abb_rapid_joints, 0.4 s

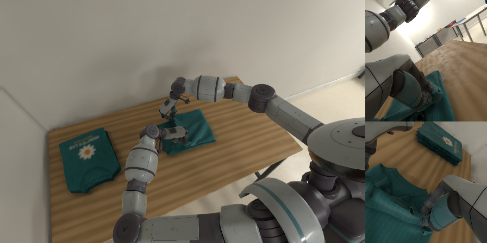R joints 109 -3 -93 48 103 -63 -43, 815 245 87, 0 -21 -98, 0 98 -21, 0, tips 21 43 154, 30 63 155, 7 63 154. L joints 61 60 -42 101 122 -65 -73, 621 234 89, 0 -39 -92, -1 92 -39, 0, tips 20 -46 154, 31 -63 155, 5 -63 155. Torso joints 449. Base. Camera 99 501 1080, 53 -26 -81, -40 -92 3
T_ROB_R: MoveAbsJ [108.7,-3.5,-93.5,48.4,103.1,-63.4,-42.7], vmax, fine, tool0;
T_ROB_R: g_MoveTo 0.4;
T_ROB_R: Set_thumb [21.4,42.6,154.3];
T_ROB_R: Set_index [30.1,63.4,154.9];
T_ROB_R: Set_middle [7.0,63.4,154.0];
T_ROB_L: MoveAbsJ [61.4,60.2,-42.4,100.6,121.8,-65.2,-72.9], vmax, fine, tool0;
T_ROB_L: g_MoveTo 0.0;
T_ROB_L: Set_thumb [20.1,-46.1,153.6];
T_ROB_L: Set_index [31.0,-62.8,155.0];
T_ROB_L: Set_middle [4.6,-62.8,154.7];
Set_torso [448.6];
Set_base [0.0,0.0,0.0];

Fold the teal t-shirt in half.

T_ROB_R: MoveAbsJ [106.5,-8.8,-93.3,40.9,102.0,-63.0,-45.1], vmax, fine, tool0;
T_ROB_R: g_MoveTo 0.0;
T_ROB_R: Set_thumb [26.0,80.4,138.3];
T_ROB_R: Set_index [28.3,40.1,143.8];
T_ROB_R: Set_middle [7.1,52.3,148.0];
T_ROB_L: MoveAbsJ [58.2,60.6,-40.9,96.9,124.1,-66.7,-78.9], vmax, fine, tool0;
T_ROB_L: Set_thumb [25.8,-82.4,137.6];
T_ROB_L: Set_index [28.1,-39.7,144.3];
T_ROB_L: Set_middle [6.7,-52.1,148.5];
